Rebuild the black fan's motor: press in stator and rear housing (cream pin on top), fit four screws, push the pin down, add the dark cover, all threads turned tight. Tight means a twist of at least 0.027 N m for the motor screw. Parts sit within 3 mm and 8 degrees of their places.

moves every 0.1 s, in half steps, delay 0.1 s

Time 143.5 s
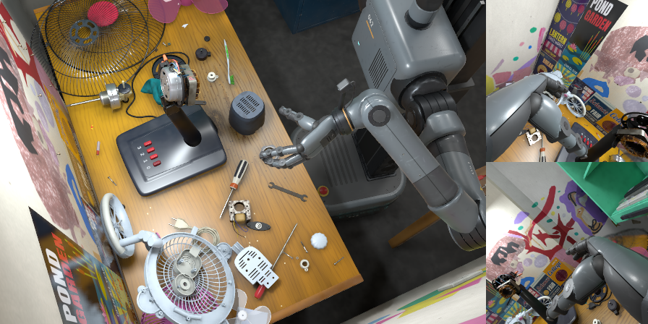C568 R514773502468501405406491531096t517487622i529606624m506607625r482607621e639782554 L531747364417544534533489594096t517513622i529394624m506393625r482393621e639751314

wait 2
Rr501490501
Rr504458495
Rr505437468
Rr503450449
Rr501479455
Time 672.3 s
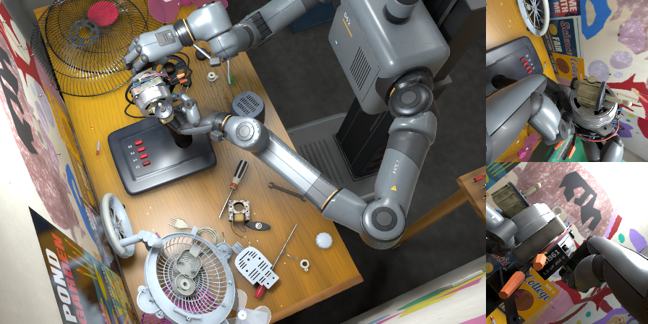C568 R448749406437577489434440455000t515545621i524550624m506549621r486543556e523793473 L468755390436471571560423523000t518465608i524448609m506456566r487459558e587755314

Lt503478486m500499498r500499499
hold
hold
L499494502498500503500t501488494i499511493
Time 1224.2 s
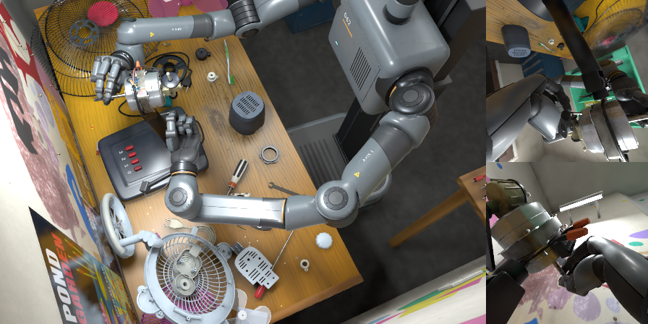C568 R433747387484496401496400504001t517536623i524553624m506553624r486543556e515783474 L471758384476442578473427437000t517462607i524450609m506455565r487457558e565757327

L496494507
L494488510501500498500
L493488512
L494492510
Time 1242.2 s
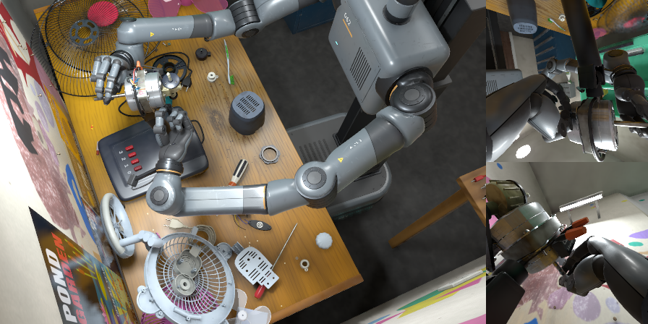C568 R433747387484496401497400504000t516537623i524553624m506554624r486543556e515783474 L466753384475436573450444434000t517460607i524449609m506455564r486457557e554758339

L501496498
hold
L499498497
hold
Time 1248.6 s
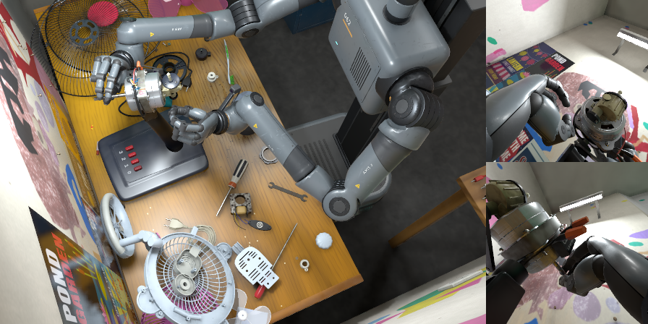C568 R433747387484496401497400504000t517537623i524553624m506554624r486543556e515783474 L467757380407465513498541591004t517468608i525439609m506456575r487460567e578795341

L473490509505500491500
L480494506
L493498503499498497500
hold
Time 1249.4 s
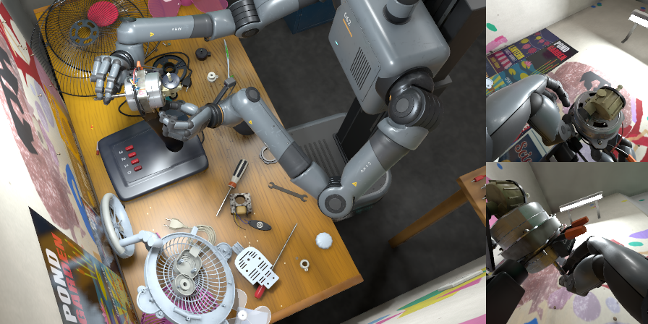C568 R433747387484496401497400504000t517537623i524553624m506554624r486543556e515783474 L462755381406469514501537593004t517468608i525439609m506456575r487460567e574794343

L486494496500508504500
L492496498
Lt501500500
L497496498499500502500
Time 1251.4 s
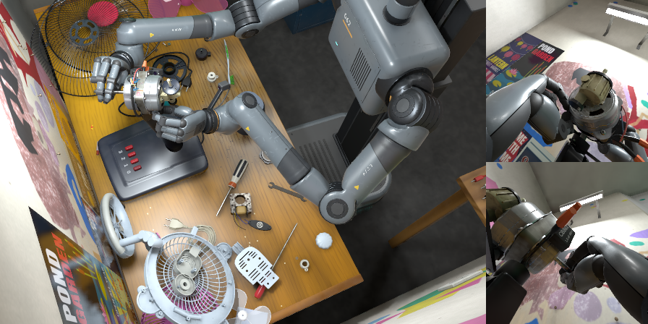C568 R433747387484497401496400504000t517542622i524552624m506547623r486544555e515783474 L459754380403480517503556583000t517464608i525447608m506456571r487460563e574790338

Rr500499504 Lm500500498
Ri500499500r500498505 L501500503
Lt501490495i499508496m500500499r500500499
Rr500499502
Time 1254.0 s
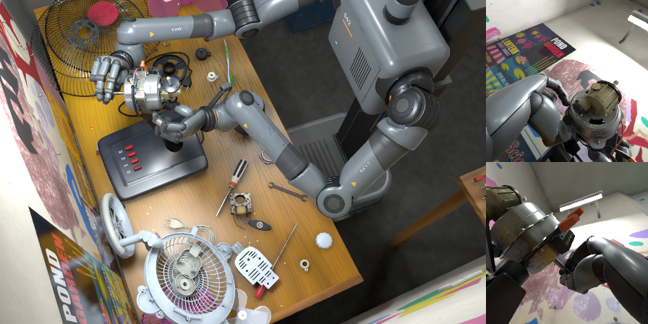C568 R433747387484497401496400504000t516540623i524552624m506549624r487541561e515783474 L459754381408466518504537593008t517471607i525438609m506456573r487460566e573794343

Rt501510497i500495498m500495498r500500497 Lr500500501
Rt502516493i499492496m500493496 L499500502504496498500t501497501i500504500m500500501
Rt503524488i499487494m500490493r500501498 L498500503519488493500t501496501i500505500
Rr500501498 L498500503525484490500i499505500
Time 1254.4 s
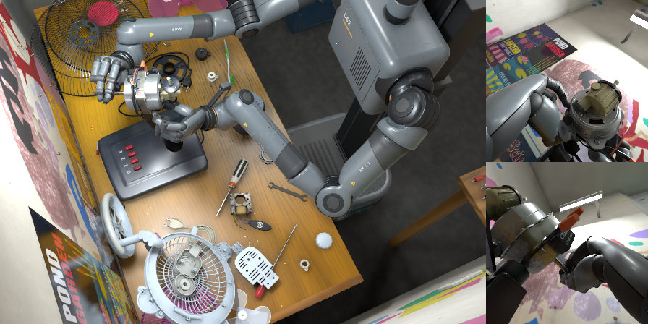C568 R433747387484497401496400504000t516542622i524551624m506547623r487542558e515783474 L459754381406467512502532595004t517469608i525442609m506456575r487460566e572795346

Rt503518492i499490496m500492495 L500498504515488490500t500496500i499505500
Rt502512495i499493497m500495497r500501498 Li499505500
Rt503515494i499491496m500494497r500501499 L502496501501498498500t501497500i500501500
Rt503519492i499489495m500492495 L501496503492500498500t501496500
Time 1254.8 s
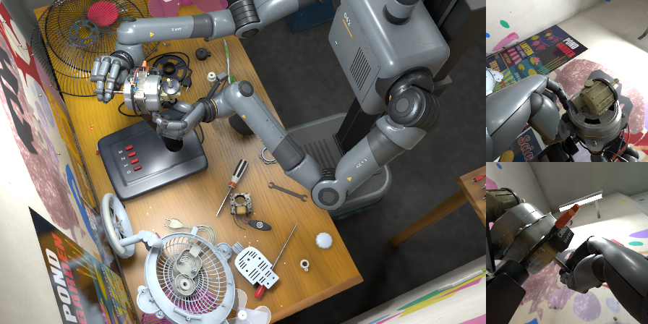C568 R433747387484496401496400504000t517542622i524551624m506547623r486543556e515783474 L459755380404471505497525597000t516466608i525446610m506456575r487460566e571796350

Rt503522490i499488494m500491494 L499496502473502495500t501495500i500499499e506482466
Rt504525488i499486494m500489493 L501494498456506492500t501495500
Rt505527486i499485493m500488493 L501492498447506491500t501496500
Rt504522490i499487495m500491495r500501499 L501492498447506491500t501497498i500504498
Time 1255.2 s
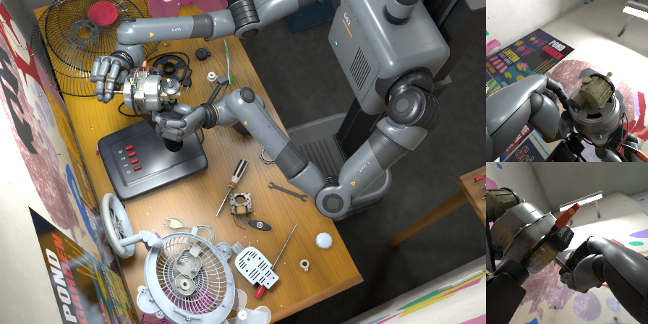C568 R433747387484497401496400504000t517543622i524551624m506546623r486543556e515783474 L458755380403479515502551586000t517462608i525444609m506456575r487460566e574791340

Rt502514494i499492497m500495497r500501498 L500490500449506492500m500500498r500500498
Rt501506497i500496498m500499499r500501498 L501492503456506492500m500500497
Rt500498500i500500499m500502501 L502494504475504494500r500500498
Ri500500499r500499502
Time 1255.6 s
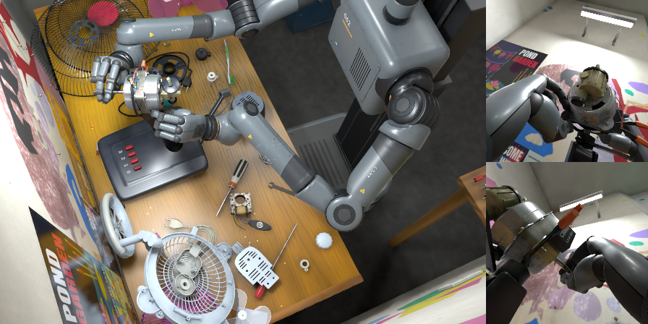C568 R433747387484497401496400504000t517541622i524552624m506548624r486544555e515783474 L459754380403490524508574567000t517462607i524447608m506456572r487460565e577785332

Ri500500501r500499504 L500496504i500502499r500500499
Ri500499500r500498505 Lm500500499
hold
Rr500499502 Lt500499500i500501500
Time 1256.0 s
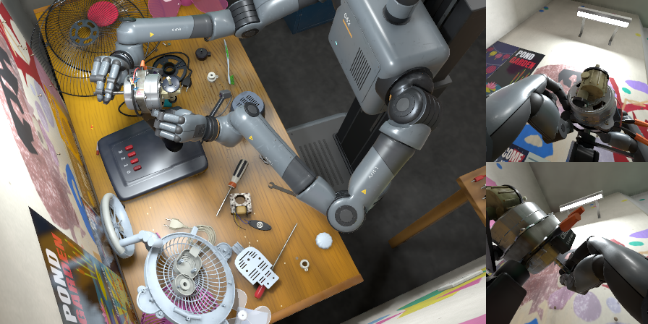C568 R433747387484497401496400504000t517540622i524552625m506548624r487542559e515783474 L459754380403490524509574566000t517462607i524447607m506456571r487460564e577785331

L501496503502500501500t500501500i500499500m500500501
Rr500500501 L500498504524502507500i500498500e491514518
L501502505550506514500t500502500i500497500
Ri500498500 L501504505561506519500t500503500i500496501
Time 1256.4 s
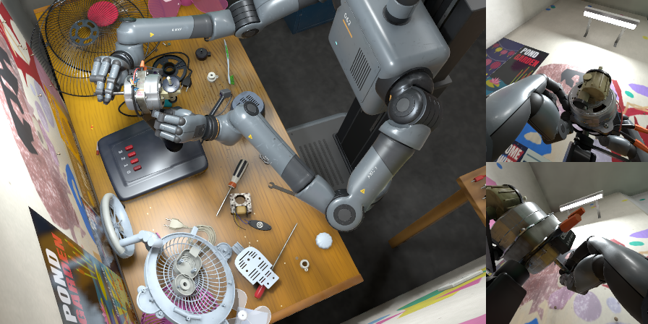C568 R433747387484497401496400504000t517540622i524552625m506548624r487541561e515783474 L459754380405481524507562578000t516464607i525446607m506456572r487460564e576788335

L501504505560504520500t501505500i500494501r500500501
L502504504541502513500t502505500i501494501m500500501r500500502e485524540
Rt500505498i500496498m500498499r500500501 L502504504517502506500t503506501m500500502r500500502
Rt501514495i499492497m500494497 L502502504t503506502i500498501m500500502r500500502
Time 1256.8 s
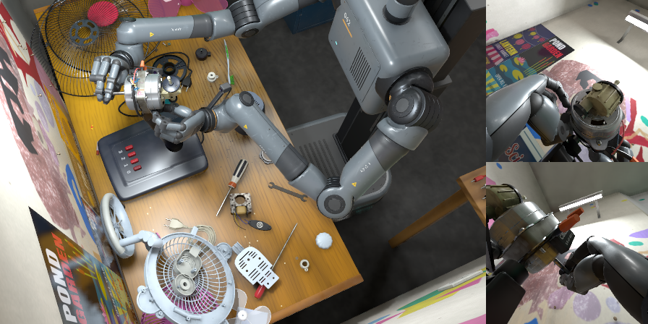C568 R433747387484497401496400504000t517540622i524552625m506548624r487541561e515783474 L459754380408466518504538592002t515466606i525440608m506456573r487460565e574793343

Rt502521491i499489495m500491495r500500498 Lt503506502m500500502
Rt502517493i499491496m500493496 L501502505503500499500t504506501
Rt501512496i499493497m500496498 Lt504506501
Rr500501498
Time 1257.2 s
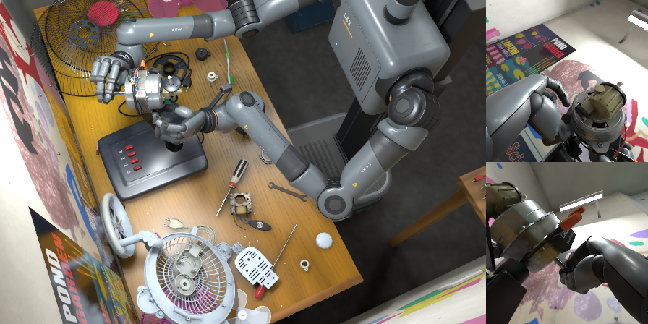C568 R433747387484497401496400504000t517542622i524551624m506546623r487541559e515783474 L459754380407467518504538592005t516469607i525439609m506456575r487460567e574793343

Rr500501498
Rt502512496 Lt504505501
Rt501507497i500497498m500500498r500500501 L501502505501504503500
Rt500495500i501507500m500511501r500499505 L506502506501506503500t504504502
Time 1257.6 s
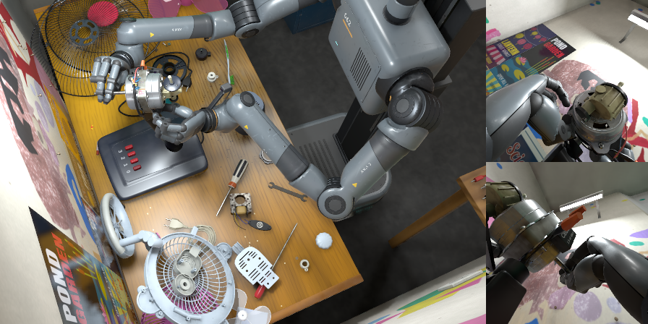C568 R433747387484497401496400504000t517542622i524552624m506547623r487542558e515783474 L459754380407467519505539592006t517469607i525439609m506456575r487460567e574793342

R502498508503508499500t500485501i501514500m500519501r500500507 L509504505501508503500
R502498515508516495500t500484502i501514501m500518502r500499506 L510504503501510503500
R503496518518520494500i501510500r500499505 L510504503499512502500
R504492516528518496500m500504500 L511504502499510502500
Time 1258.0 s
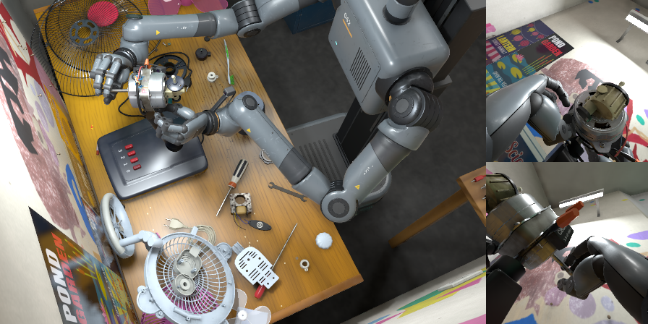C568 R432747389475504403494400498023t517528624i525567625m506567625r487541565e517787480 L461754380409467525511540591005t518469608i525439609m506456575r487460567e576793339

R505490510540510499500t500498500 L507504500502508501500
R504490500550500502500e459422587 L504506500502504501500
R501490494556496504500e451386578 L503506499t501503501
R499492495563494503500
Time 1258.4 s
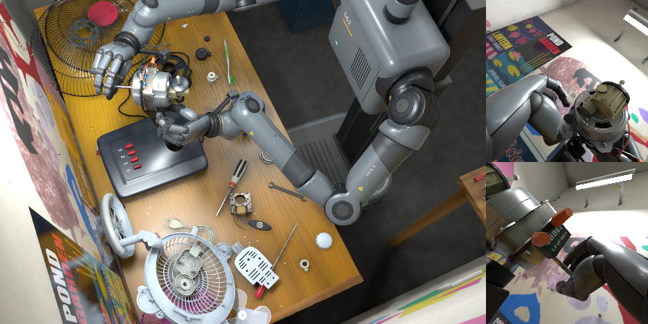C568 R433746390472536411494407464026t517526624i525568624m506568624r487541567e510773498 L462754380410467528513541590006t519470608i525439609m506456575r487460567e578792338

R499492497563494503500 Lt500503500
R500492500559496503500 Lt499503500
R501494498550498502500
R499494497541498502500 L500506500t499502500
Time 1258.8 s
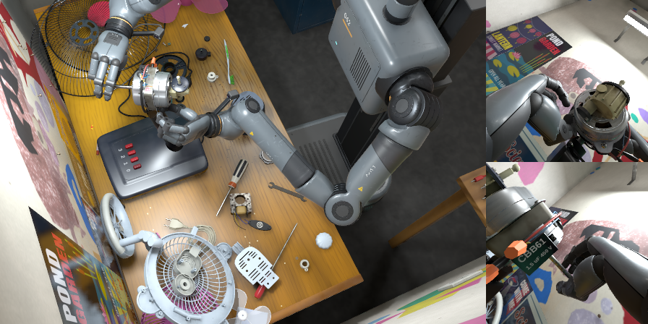C568 R433746390474570433497430428026t517526624i525568624m506568624r487541567e505750501 L462754380410467528513541590006t519470608i525439609m506456575r487460567e578793338

R498496499529498502500 Lt499502500
R499498497521498501500 Lt499502500
R501498498512498500500
Lt499501500
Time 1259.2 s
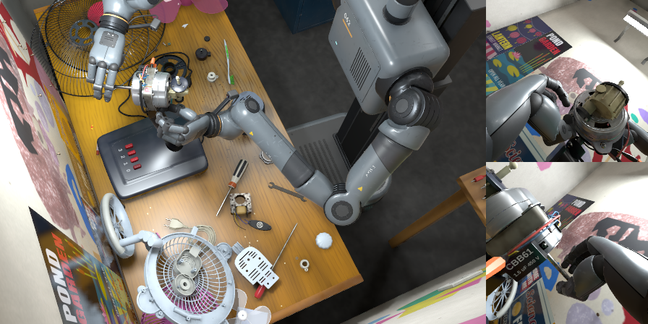C568 R432745390474580445498443418026t517526624i525568624m506568624r487541567e504743497 L462754380410467528513541590006t518470608i525439609m506456575r487460567e577793338

hold
Lt499501499
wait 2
L503508499t499501500
R501502498
hold
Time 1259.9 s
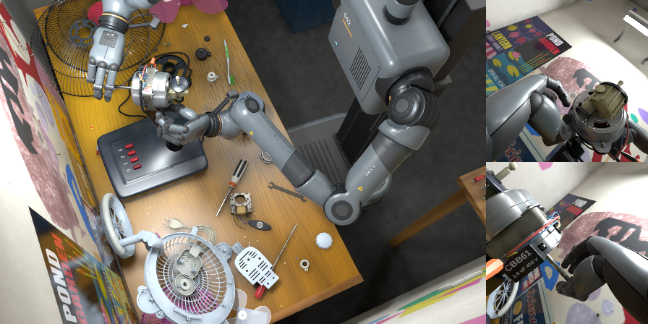C568 R432746390475580445499443418026t517526624i525568624m506568624r487541567e504743497 L462754380410467528513541590005t517469608i525439609m506456575r487460567e577793338

hold
hold
L501508498503498499500t499502499
L498506499
L497506501503496499500
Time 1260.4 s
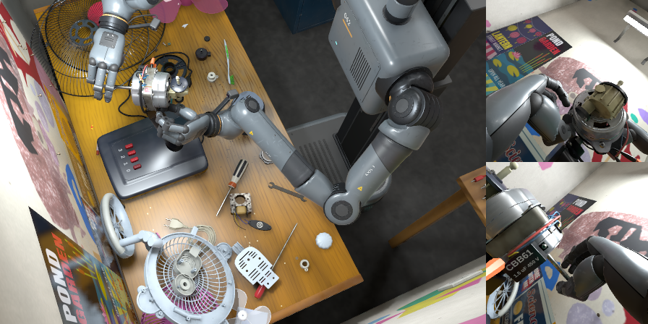C568 R432746390475580445499443418026t517526624i525568624m506568624r487541567e504743497 L461754380410467527512540591005t517469607i525439609m506456575r487460567e577793339

L497506501503496499500
R502498501 L497504501503494499500t500501500
L497502501502494501500t501499501
Lt501498501
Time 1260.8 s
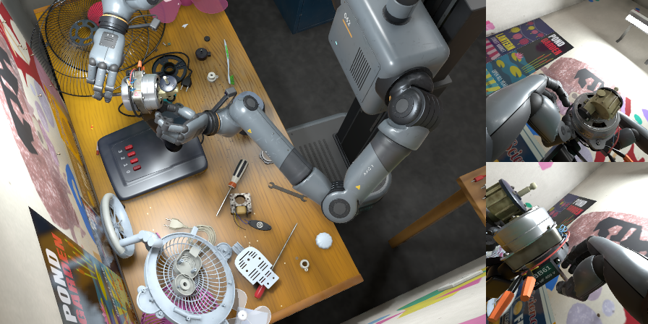C568 R433746390475580445499443418026t517526624i525568624m506568624r487541567e504743497 L461754381409467523509539592006t516470607i525439609m506456575r487460567e576794341

hold
hold
hold
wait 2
L498500499
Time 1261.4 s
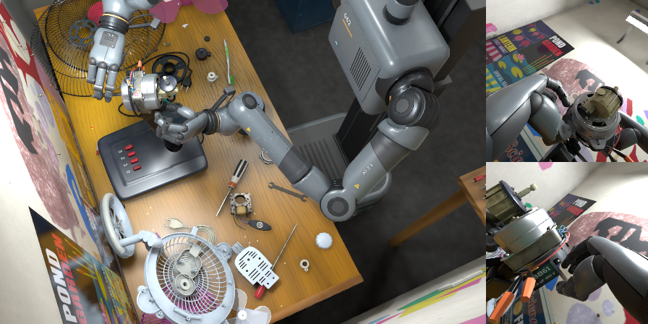C568 R433746390475580445499443418026t517526624i525568624m506568624r487541567e504743497 L460754381409466523508539592005t517468608i525439609m506456575r487460567e575794341

hold
hold
L501500498
hold
hold
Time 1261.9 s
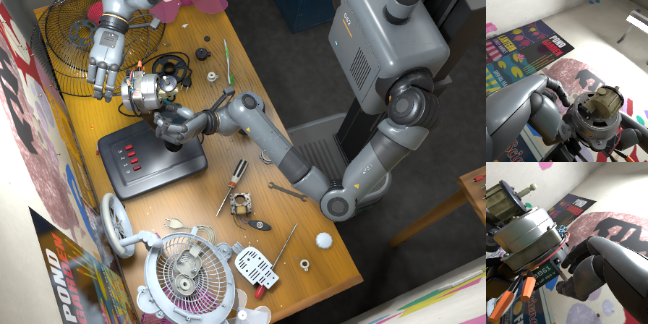C568 R433746390475580445499443418026t517526624i525568624m506568624r487541567e504743497 L460754380409466523508539592005t517468608i525439609m506456575r487460567e575794341

R499502497t500505500i500496500m500495500
R499506497
R498506496t500505500i500496500m500495500
R499506497t500504500i500496500m500495500
Rt500504500i500496500m500495500
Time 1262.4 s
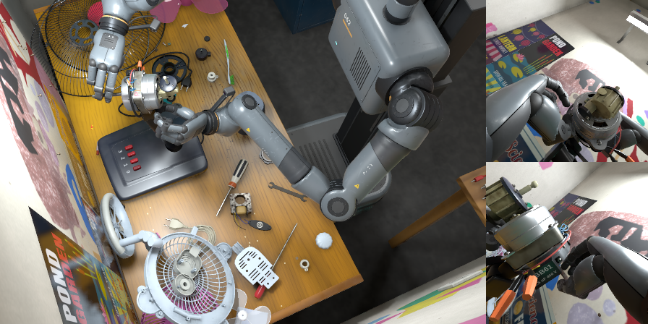C568 R432747389475580445499443418016t517531624i525564624m506562625r487541567e504743496 L460754380409466523508539592005t517468608i525439609m506456575r487460567e575794341

Rt500504500i500496500m500495500
Rt500504500i500496500m500495500
Rt500504500i500496500m500495500
Rt500505500i500496500m500500499
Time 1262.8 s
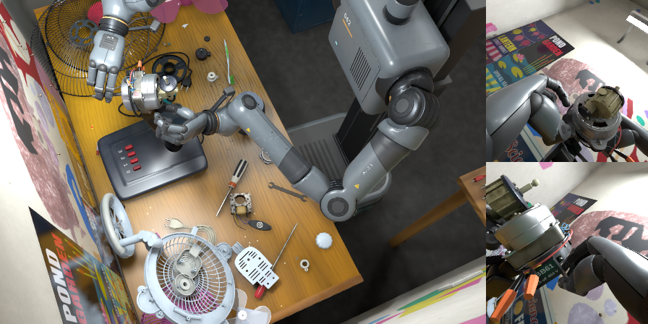C568 R432747389475580445499443418006t517535624i525559624m506557625r487541567e504743496 L460754380409466523508539592005t517468608i525439609m506456575r487460567e576794341

Rt499500500i500496500
Rt500502499i500499500m500498499
Rt501515495i500494498m500491497r500500498
Rt503528488i499488494m500485493r500500497
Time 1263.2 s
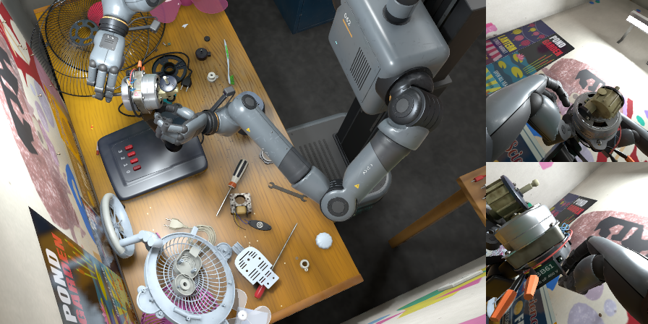C568 R432747389475580445499443418004t517536624i524557625m506557625r487541567e504743496 L460754380409466523508539592005t517468608i525439609m506456575r487460567e576794341

Rt505535482i499483492m500482491r500500497
Rr500500497
Rm500482491r500500497
R499496502r500500497
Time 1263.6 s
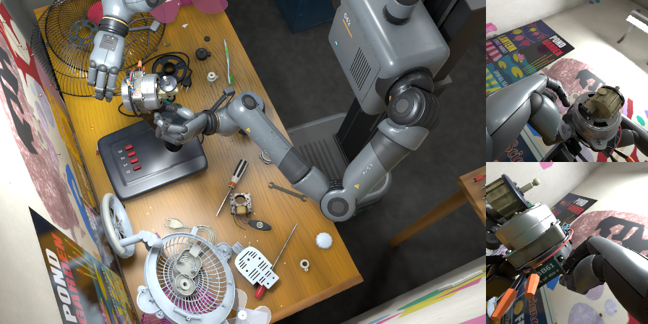C568 R432747389474580445499443418000t517539623i524555624m506556625r487541563e504744496 L460754380409466523508539592005t517468608i525439609m506456575r487460567e576794341

Rm500482490r500500497
hold
Rr500501497
hold
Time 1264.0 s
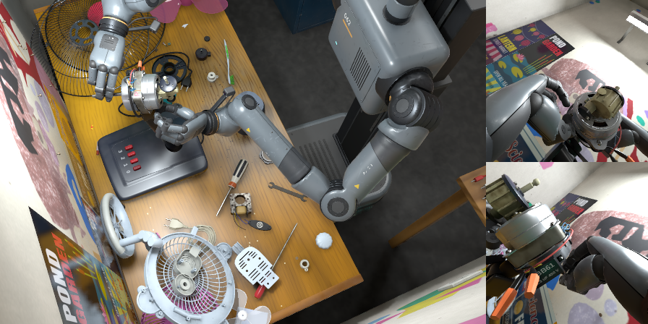C568 R432747389474580445499443418000t517539623i524555624m506556624r487541559e504744496 L460754380409466523508539592005t517468608i525439609m506456575r487460567e576794341

hold
Rr500501499 L493500500505508496500
L487498499507516492500
L491498499
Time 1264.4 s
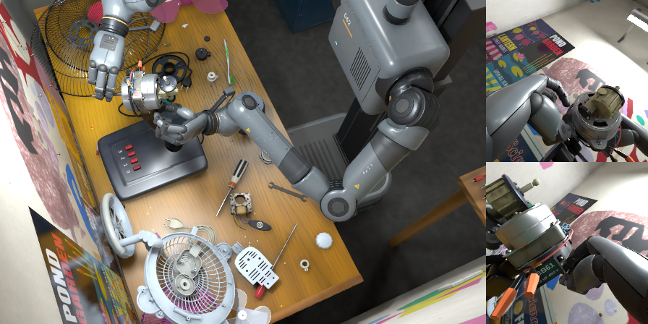C568 R432747389474580445499443418000t517539623i524555624m506556624r487542557e504744496 L459755380409467525513536592005t517468608i525439609m506456575r487460567e576793340

L498498499501504498500
hold
L500500500
L499500502503500499500t500498500i500503500
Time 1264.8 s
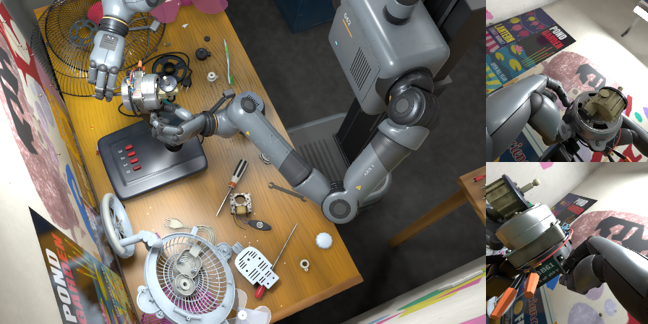C568 R432747389474580445499443418000t517539623i524555624m506556624r486542557e504744496 L458754380409468528517535592005t517468608i525439609m506456575r487460567e576792339

L496500502511494493500t500496500i499505500
L492500505519486488500t500496500i499505500e481502524
L494500506513488489500t500497500i499505500e481500519
L493500503504494493500t500503500i499505500
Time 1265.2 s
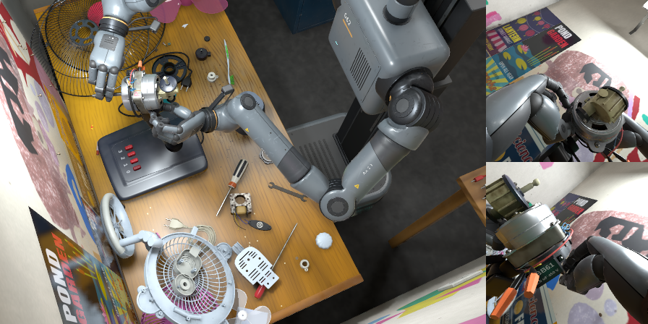C568 R432747390474580446499443418000t517539623i524555624m506556624r486542557e504743496 L458755381406471520513526596000t517464607i525444609m506456575r487460567e573793343

Lt500503501i500503500
L496500500497500498500t500499500i500503498m500500499r500500499
L496498500478502498500m500500498r500500498
L497498498459504498500t500496500i500503498m500500497
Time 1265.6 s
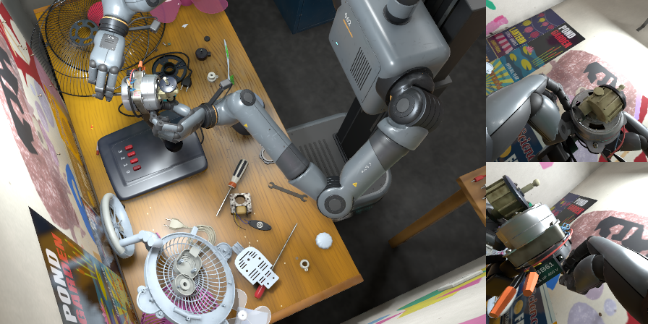C568 R432747390474580446499443418000t517538623i524555624m506555624r486542557e504744496 L457755380405474520512528595000t518465606i525447609m506456574r487460566e574792341

L496496495450506498500i499505498m500500497r500500498
L496496495447508498500t500496499r500500498
L495494497447508498500t500495499i499506497m500500498r500499498
L496494500452508499500t501493498r500499498
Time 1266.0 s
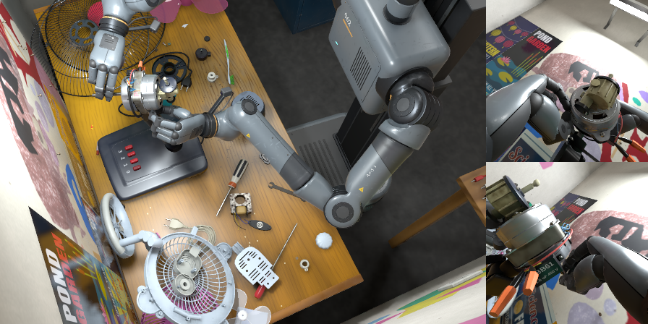C568 R432747390474580445499443418000t517538623i524555624m506555624r486542557e504744496 L457754380407484532517559579000t518465607i524447609m506456571r487460563e577785332

L497496501469504500500t501493497i500507496m500500498
hold
Lt501491496i500508495r500500499
hold
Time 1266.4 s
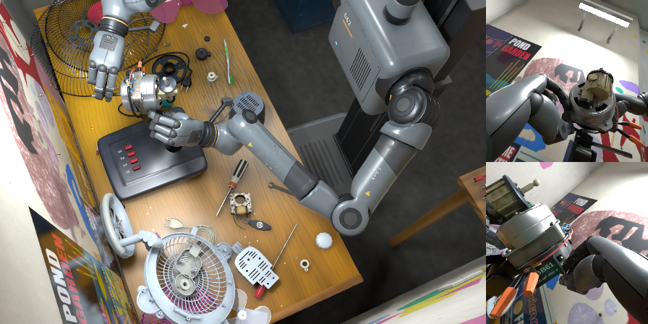C568 R432747389474580445499443418000t517538623i524555624m506555624r486542557e504744496 L457754380407491536519572567000t518465607i524447609m506456569r487459562e579782329

Lt501493497i500506496m500500499r500500499
L498498503497502501500t501498499i500502499r500500501
L498498503500502500500t500501500i500499500m500500501r500500501
L500500504524502503500t500502500m500500501e491514515
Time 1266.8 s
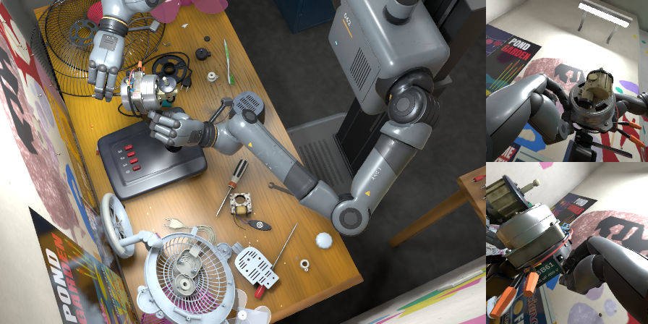C568 R432747389474580445499443418000t517538623i524555624m506555624r486542557e504744496 L457754380408491537519573566000t518465607i524447609m506456568r487459561e579782328

L501502505551504508500t500503500i500497500
L501506505564506511500t500503500i500497500
L501506505561504511500t500505500i500495500
L501504503538502507500t500505501
